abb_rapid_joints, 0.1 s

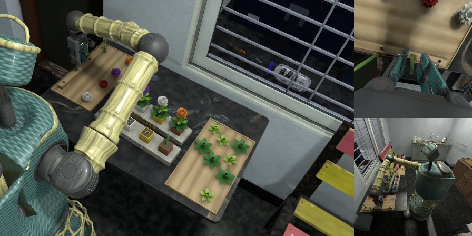R joints 111 0 67 89 113 69 -7, 668 251 109, 0 0 -100, -100 5 0, 30. Torso joints 533. Base. Camera -382 -664 1428, 60 20 -77, 48 -86 15
MoveAbsJ [110.7,0.3,66.9,89.5,112.7,68.7,-6.8], vmax, fine, tool0;
g_MoveTo 30.1;
Set_torso [532.6];
Set_base [0.0,0.0,0.0];

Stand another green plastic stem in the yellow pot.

MoveAbsJ [110.8,0.3,66.9,89.6,112.7,68.7,-6.8], vmax, fine, tool0;
g_MoveTo 0.1;
